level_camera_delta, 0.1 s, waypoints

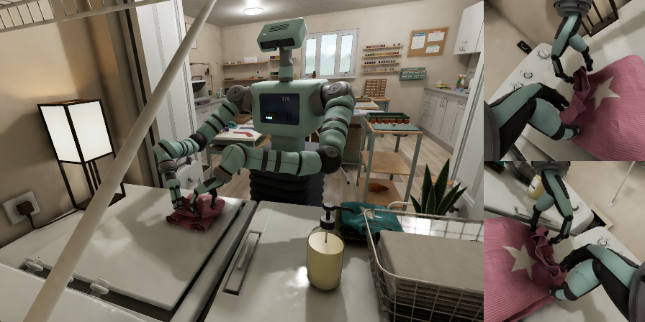R -238 406 697, 10 98 -14, 26 -17 -95, 37, tips 12 14 105, 18 64 105, 4 64 105. L -146 406 663, -13 99 -2, 90 12 42, 37, tips 12 -14 104, 18 -64 105, 3 -64 105. Base. Camera 470, -2 35 94, 100 6 0

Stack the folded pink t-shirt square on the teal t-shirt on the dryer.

R497501494497500501501t500499500i500500500m500500500 L499501493496500501501t500500500i500499500m500500501 B500500501
